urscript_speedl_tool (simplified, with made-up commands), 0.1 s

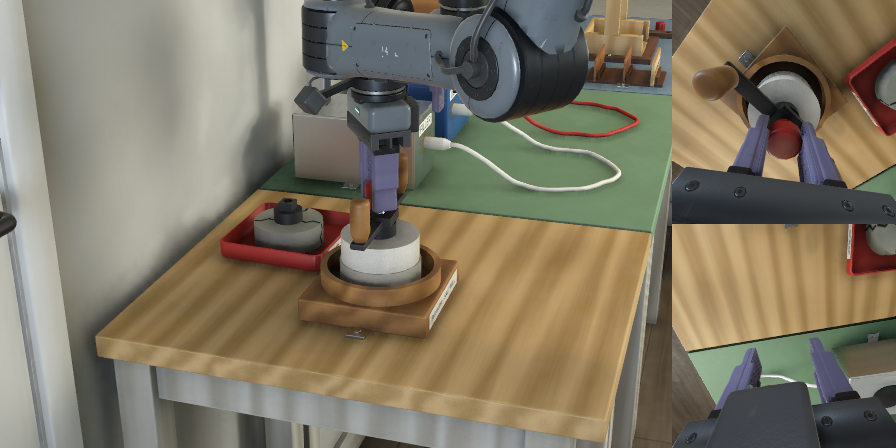R 160 461 1460, 0 100 0, -94 0 33, 56. L 38 504 1243, 0 100 0, -28 0 96, 33. Base. Camera 647, -1 40 92, 100 3 0

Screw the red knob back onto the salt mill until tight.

right: speedl(in_tool([0.000, 0.000, 0.000, 0.00, 0.00, 0.00]), a=5)
right: rq_move(104)
left: speedl(in_tool([0.004, -0.002, 0.003, -0.01, 0.00, 2.17]), a=5)
left: rq_move(255)
set_base([0.000, 0.000, 0.00])
